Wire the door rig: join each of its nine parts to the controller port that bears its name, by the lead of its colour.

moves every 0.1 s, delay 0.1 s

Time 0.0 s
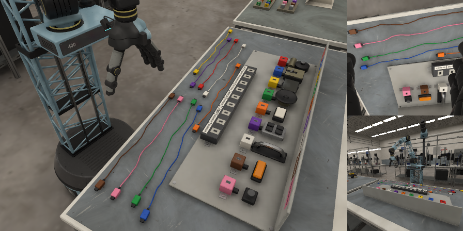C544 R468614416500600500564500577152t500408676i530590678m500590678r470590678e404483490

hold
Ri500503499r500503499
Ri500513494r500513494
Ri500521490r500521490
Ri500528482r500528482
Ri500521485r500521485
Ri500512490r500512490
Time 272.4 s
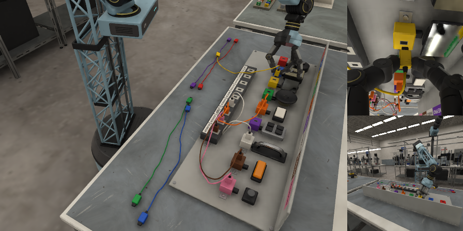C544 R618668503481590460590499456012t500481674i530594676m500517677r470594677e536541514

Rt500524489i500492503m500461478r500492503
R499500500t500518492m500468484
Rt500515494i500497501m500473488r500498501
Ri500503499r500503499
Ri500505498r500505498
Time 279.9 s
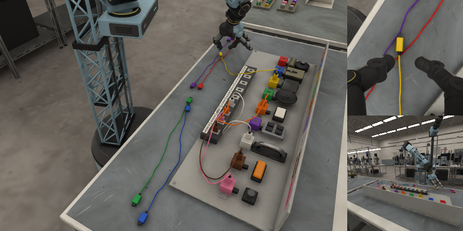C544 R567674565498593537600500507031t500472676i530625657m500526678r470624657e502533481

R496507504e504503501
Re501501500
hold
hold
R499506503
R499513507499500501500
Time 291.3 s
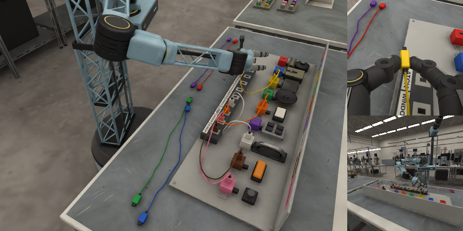C544 R582664523535545582593492465006t500484675i530597676m500513678r470597676e451596441

R499480472499471501500t500524488i500497501m500462478r500497501e553471512
R497485469496468501500t500528485i500501500m500457473r500500499e555482514
R496487471490470500500t500531483i500501499m500452468r500502499e550479516
R495490475482474497500t500534480i500502499m500449463r500503499e539466517
R495490480477477494500t500536479m500447461r500503499e527454518
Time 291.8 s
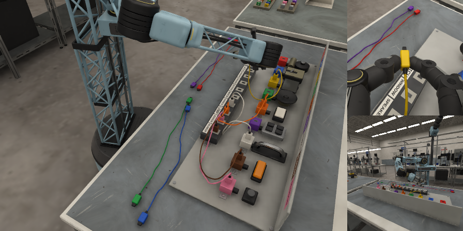C544 R580653512499549587599492506007t500484675i530592677m500514678r470591678e473582447

R494490482474478491500e516451517
R494492482474479489500
R494493482475480487500
R493493482476481486500
R492493482476481484500
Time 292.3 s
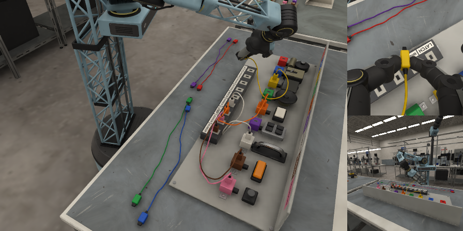C544 R577649500480583552586489550006t500484675i530594677m500514678r470594677e479559455

R491494482478480482500e475461510
R490495482479480481500e468466507
R489497481481481480500e461469506
R489498481482482479500e456471505
R488500480483485477500e451475505
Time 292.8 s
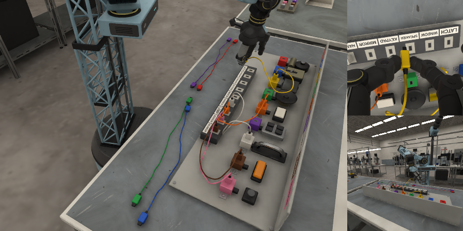C544 R573647491496599516563490577006t500484675i530594677m500514678r470594677e466539459

R488501479484490476500e449475507
R487507476486494477500e454481507
R487519471488498481500e468486507
R488532469491500486500m500446460e486490506
R491543476496501492500e501506496
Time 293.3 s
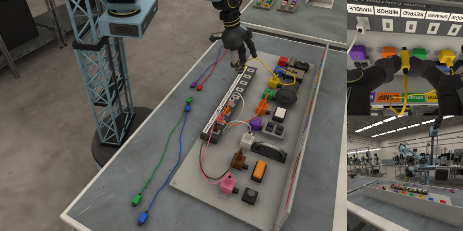C544 R568648479533594490543494590006t500484674i530594677m500514678r470594677e445529463

R494545486e507522486
R498538493e508526484
R499525497e506519488
R500511500e503509494
Rt500534480m500447460
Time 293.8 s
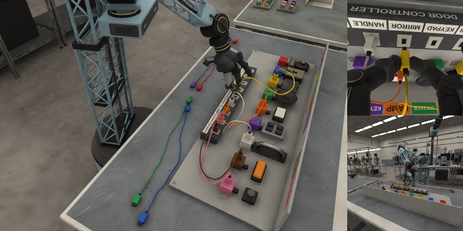C544 R566668470542589485543495590006t500484675i530594677m500514678r470594677e446536458

Rt500530484i500498501m500452468r500497501
Rt500525488i500493503m500458475r500493503
Rt500520491m500465481r500493503
Rt500516494i500496501m500471486r500496501
R500501500499500499500i500502499r500501499
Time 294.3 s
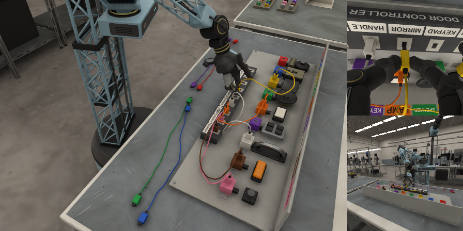C544 R565669470542589485543495590007t500484675i530589679m500514678r470589679e447537458

R499502500499500497500t500517493i500505498r500504498
R498503501499500494500
R497503501499500492500i500504498r500504499
R497503501499500492500t500519491m500469483r500503499
R499502500498500494500t500517492m500471485
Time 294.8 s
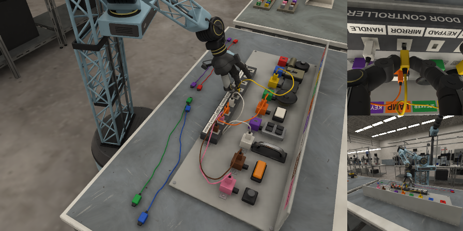C544 R565670470548586483543493590007t500483675i530592677m500514678r470592677e442542455

R500501501499499496500
R500501501499499497500t500517493
hold
hold
hold
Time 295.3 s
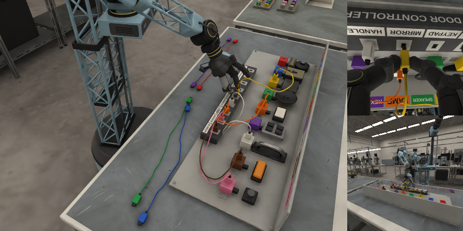C544 R565671470554582482542492590007t500483675i530594676m500514678r470594677e436548451

hold
hold
R500502500500501500500
R499504500500502500500
R499505500
R500504500
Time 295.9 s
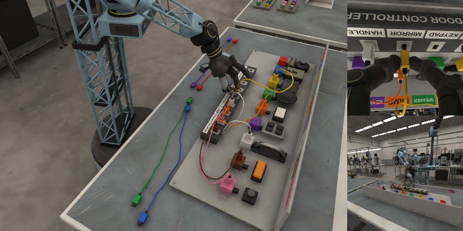C544 R565672470554582481543492590007t500483675i530594676m500514678r470594677e436550451

R500504500499500501500
R500504500t500519492i500501500m500468483r500501500
R500504500t500522490m500463479
Rt500526487m500458474
Rt500529484m500454469
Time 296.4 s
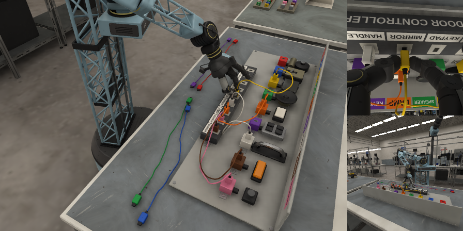C544 R564673470554582481543493590007t500483675i530595676m500514678r470595677e437551450

Rt500532482m500450464
Rt500535479m500446459
hold
R501505500
R501507500t500534480
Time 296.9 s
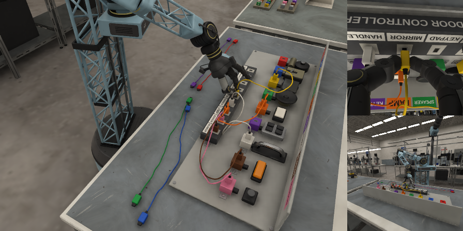C544 R564673470554582481543493590006t500484674i530595676m500514678r470595677e437551450

R501509500
R501510499
R501511499t500535480m500446461
R501512499
hold
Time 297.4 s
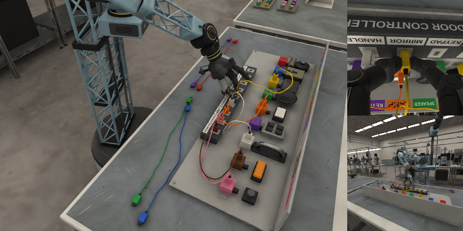C544 R565675470554582481543493590006t500485674i530596676m500514678r470595677e438553450

hold
R501507500
R500504500
R500503500
hold
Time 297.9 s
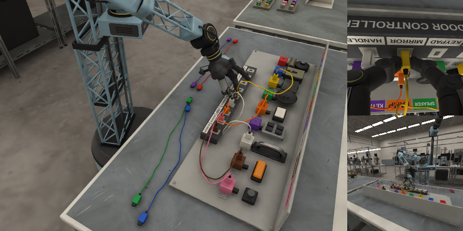C544 R564675470554582481543492590006t500485674i530596676m500514678r470595677e437553450

hold
R500503500500500500500t500501498m500481490
Rt500486500m500510499
Rt500481499
Rt500481499m500510498
Rt500494500i500499500m500511501
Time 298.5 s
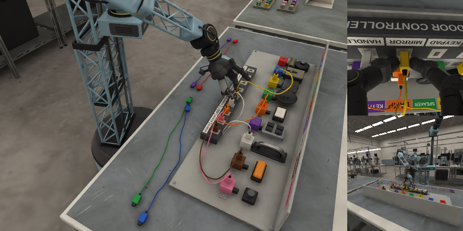C544 R565675470554582481543492590019t500476674i530596676m500518676r470595677e437553450

Rt500503501m500504501
Rt500510501m500500502
Rt500508501
R501501500i500499501m500497501
hold
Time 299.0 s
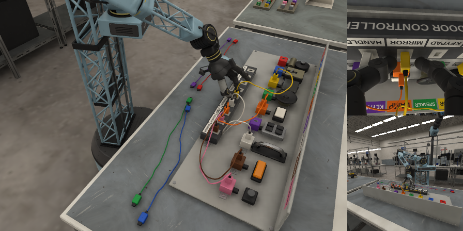C544 R564675470554582481544492590025t500476674i530597675m500525678r470595677e437553450

hold
hold
R497496502
R494490505
R488481509
R484474511
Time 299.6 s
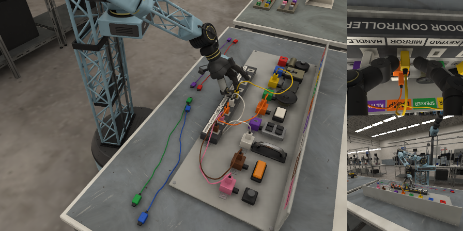C544 R563673471554582481543492590021t500479674i530596676m500523678r470595677e436551450

R483472510m500501500
R485474509
R489482507e488481512
R494488505e493489507
R497495502
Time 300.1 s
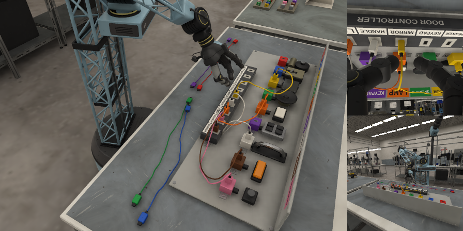C544 R556661476554582481543493590022t500479674i530596676m500524678r470595677e429538457

hold
hold
hold
Rt500489502i500496501r500498500
Ri500486505r500487504
Ri500476508r500476508
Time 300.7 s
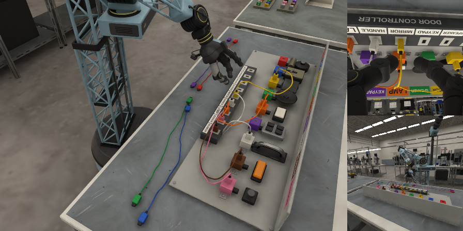C544 R555660476554582481543492590026t500475675i530594676m500524678r470593677e428536458

Ri500476507r500476507
Ri500479505r500479505
Ri500485502r500487502
Ri500489500r500490500
Ri500491499r500492499
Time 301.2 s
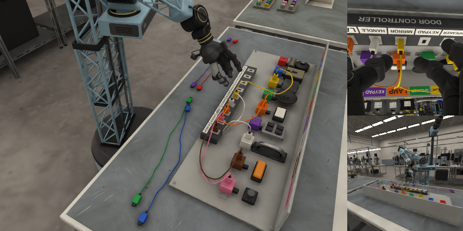C544 R555660476554582481543492590033t500468676i530564685m500524678r470564685e428536458

Ri500492499r500493499
Ri500492499r500492499
Ri500492498r500492498
Ri500492498r500492498
R500499500i500493498r500493498
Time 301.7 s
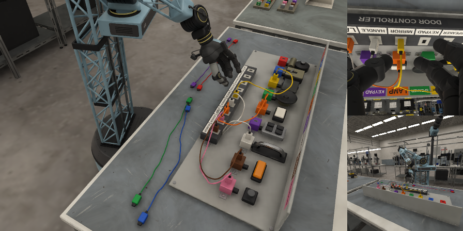C544 R555660476554582481543492590033t500468676i530550683m500524678r470551683e428536458

R500491499i500492497r500493498
R501482497500501501500i500493497r500493497
R503475490503508503500i500493497r500493497
R506475484506515505500r500495498
R508481483507522506500e521474518
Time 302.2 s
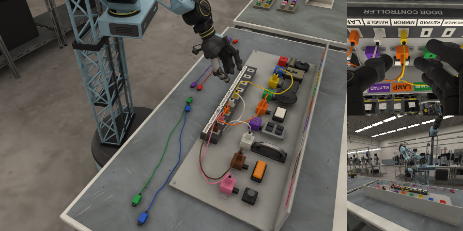C544 R556652474550584479550491586033t500468676i530540678m500524678r470541679e429528463

R507489486508526507500e527486510
R506497488507529507500e532494505
R506501487506530507500e536497503
R506506489504530507500e539501502
R505509490502530507500e541503501
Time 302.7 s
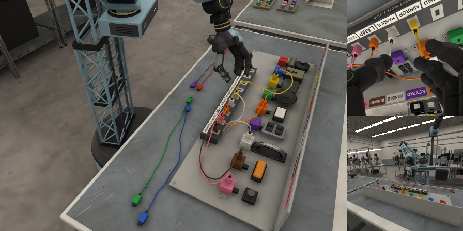C544 R559649466528592472585490552033t500468676i530539678m500524678r470539679e443520469

R505511493500530506500e543506502
R505512495499531505500e544507502
R504514496497531504500e545509503
R504514496495530504500e545511504
R504515496494530504500e545513505
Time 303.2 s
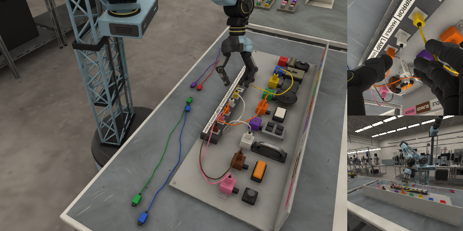C544 R560655463502593463600498500033t500468676i530539678m500524678r470539679e464523469

R504514497493529504500e545515505
R503516498492526503500e541516505
R503516498492522502500e536517504
R502516498494515501500e526515502
R501514498496507501500e516512500
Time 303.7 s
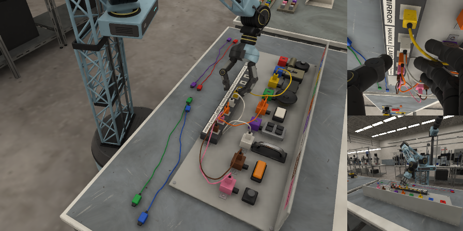C544 R561663461478588457589500455033t500468676i530538678m500524678r470539679e485531472

R500510498498502500500
R500504500
hold
hold
R498503497
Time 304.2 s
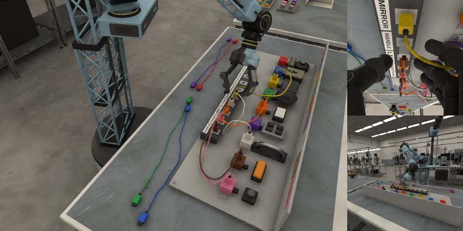C544 R561666461477587456588499452033t500468676i530538678m500524678r470539679e489534472

R496506494501500501500
R495506493
R496505494
hold
hold
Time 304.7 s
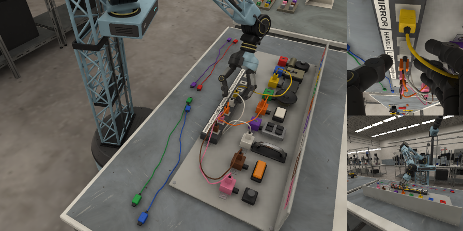C544 R560669458476587457588501452033t500468676i530538678m500524678r470539679e488535470

R500500500
hold
Rt500513500m500489500
Rt500520500m500485498
Rm500484497
Rm500489497
Rm500493498
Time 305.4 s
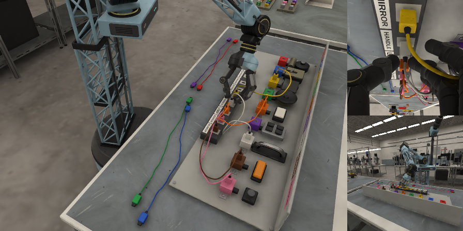C544 R560669458476587456588500452007t500482677i530538678m500512677r470539679e488536470

Rt500505499m500489496
Rt500506498m500484494
Rt500508496m500481491
Rt500510496m500479490
Rt500512494
Rt500513493
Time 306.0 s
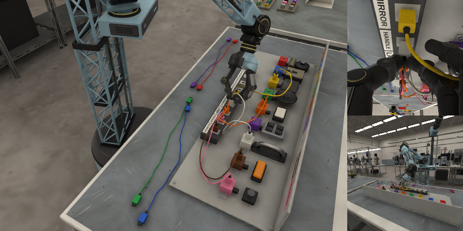C544 R560669458476587456588500452002t500485677i530538678m500511678r470539679e488536470

hold
hold
hold
R499502501
R499505501
R499507501
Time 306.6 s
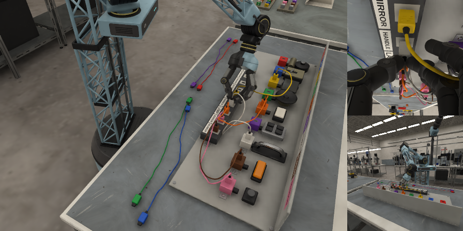C544 R560669458476587456588500452001t500487675i530538678m500511678r470539679e488536470

R499508501t500500501m500493496
R498510500t500499503m500488494
R498512500t500499504m500484492
R498513500t500499504m500479489
Rt500501504
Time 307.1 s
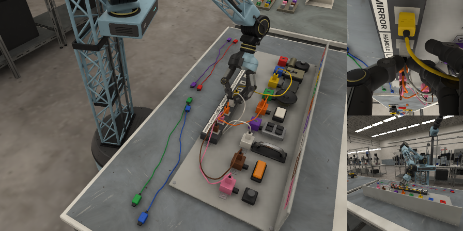C544 R560670458476586456588499452002t500486676i530538678m500512677r470539679e489536471

Rt500501503
hold
R498509498e498506495
R499504498e496503495
R498504498
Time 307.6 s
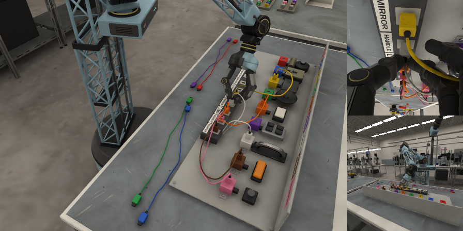C544 R560669459476586456588500452002t500487678i530538678m500512677r470539679e489536471

hold
R498505499t500503494m500490497
Rt500499494m500486495
Rt500487497m500504498
Rt500476500m500510498
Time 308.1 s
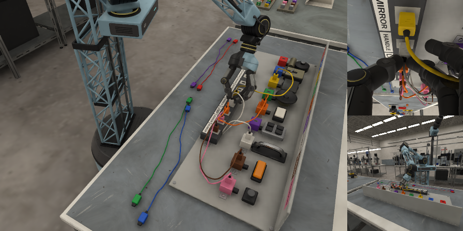C544 R560669458476587456588500452003t500485676i530538678m500511677r470539679e489536470

Rt500468503m500510498
Rt500481504m500510498
Rt500499502m500511501
Rt500511500m500506503
Rt500513498m500503504
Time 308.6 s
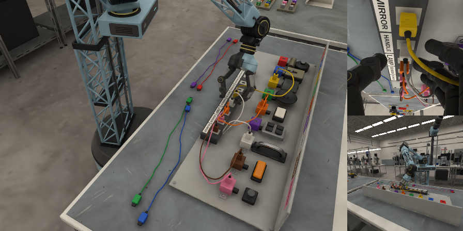C544 R560670458476587456588500452040t500458679i530538678m500522674r470539679e488537470

Rt500510498
Rt500506498m500498501
hold
Rt500502499
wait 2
R502490504
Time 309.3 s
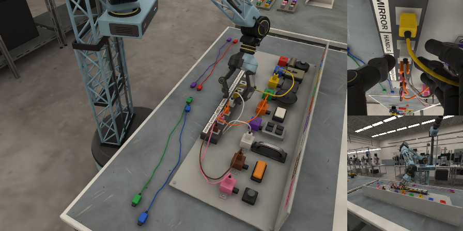C544 R560670458476587456588500452029t500473676i530538678m500525678r470539679e489537470

R505478509
R509461516e495478513
R510450522e492473517
R510445528502500499500e489469519
R508448535504500498500e488470519
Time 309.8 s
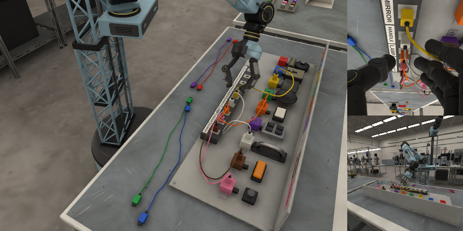C544 R563656464476587456588500452028t500473676i530538678m500525678r470539679e487528475

R507463546507500497500e491477515
R507481556509500496500e496487510
R508495563510501495500e501494506
R508502565511501494500e503499502
R507506565512500494500e504503499
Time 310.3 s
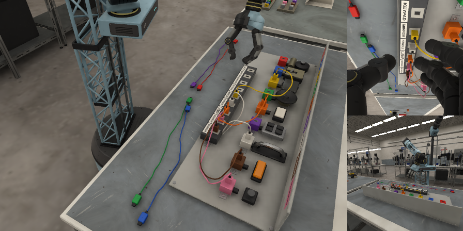C544 R567640489482593466588500453028t500473676i530538678m500525678r470539679e483518482

R507508564513500494500e505505498
R507509564513501494500e507507497
R507509565513501493500e508508497
R507509565513500493500e510510497
R507509565513500493500e512511498
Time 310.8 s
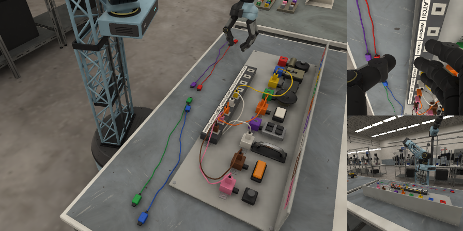C544 R571644522493599486588499452028t500473676i530538678m500525678r470539679e487520482

R508509565513500493500e515512498
R507510565513500494500e517513499
R507509565513500494500e519513501
R507510565513500493500e520513502
R508512564513500493500e523514504
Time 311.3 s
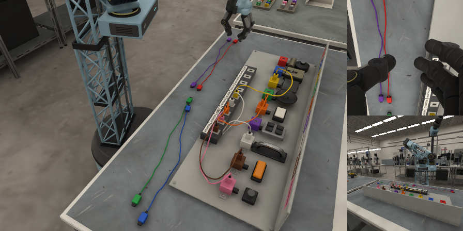C544 R574648556503600506588500452028t500473676i530538678m500525678r470539679e495524483

R507515564513500493500e526515507
R507520563512500493500e530516510
R506526561511501494500e535517515
R506532558510500495500e539517522
R506537554508500496500e542517529
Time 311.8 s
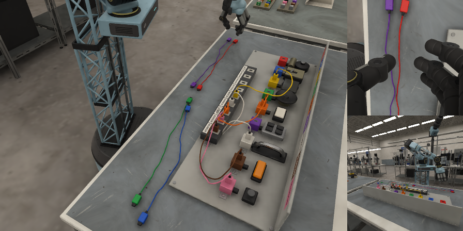C544 R578655585514596524588499452028t500473676i530538678m500525678r470539679e510531489

R506538548505500497500e541516533
R504536541e538517533
R503529529
R502520519501500499500
R501510508
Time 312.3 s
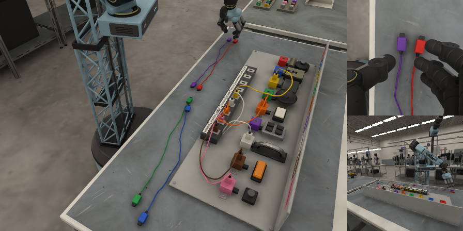C544 R581674611517593532588500452028t500473676i530538678m500525678r470539679e530540504

hold
R500500500
hold
R501501501t500499499i500535503m500502500r500534502
R502506503501501500500i500579485r500577485
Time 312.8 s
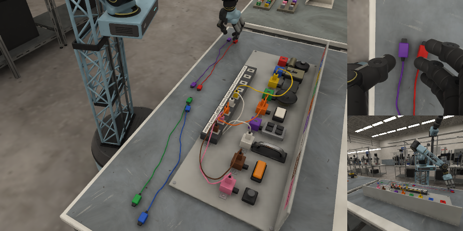C544 R581676613518593533588500452028t500473676i530538678m500525678r470539679e532541506

R502512506501501501500t500499500i500571486r500579479
R502517507i500548481r500548482
R502519506500501501500i500521486r500519487e512516504
R501517503i500513490r500508493e509514501
R500514501r500505496e507511502
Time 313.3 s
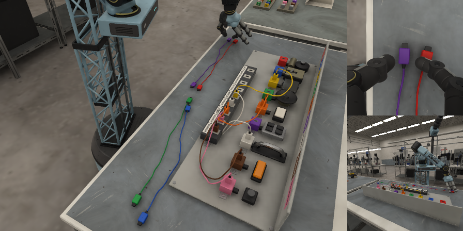C544 R582683616517593533587501451031t500472676i530616664m500526678r470619662e536546509

R500510500e504506502
R500509499r500504496e503505501
Rm500503502r500502498e501502500
hold
Rm500502501
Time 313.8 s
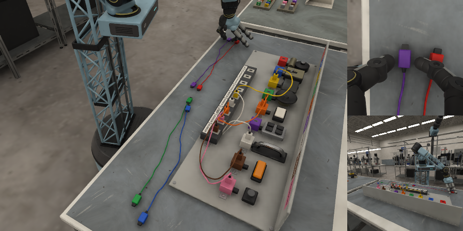C544 R582687616517593533587501451030t500472676i530625657m500525678r470624658e538549509

R500502500500500500500
Rt500502500m500499500
Rt500505500m500495500
hold
Rt500505500m500495500
Rt500505500m500495500
Rt500505500m500495500
